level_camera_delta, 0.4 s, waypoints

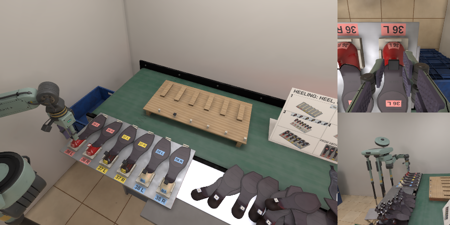R -426 669 511, 0 100 0, -90 0 43, 29. Base. Camera 783, 2 70 71, 100 -3 0

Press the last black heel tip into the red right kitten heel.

R504490501500500500503 B500500500
